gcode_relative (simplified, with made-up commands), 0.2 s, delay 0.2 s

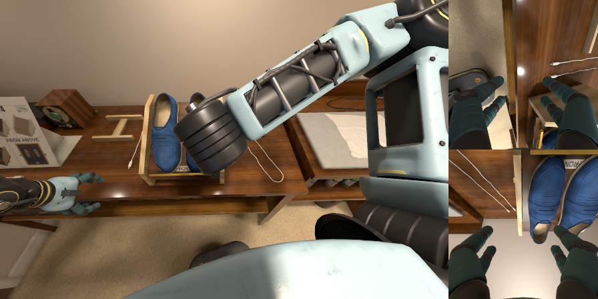R 399 -81 307, 71 -18 -68, 25 97 0, 95, tips 19 -55 131, 19 56 131, -19 55 131, -19 -55 131. L 414 330 129, 35 -11 -93, 90 -24 37, 60, tips 18 38 131, 19 -38 131, -19 -38 131, -19 38 131. Base. Camera 124 -20 592, 58 -18 -80, -29 -96 0

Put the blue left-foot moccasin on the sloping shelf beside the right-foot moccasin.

M2
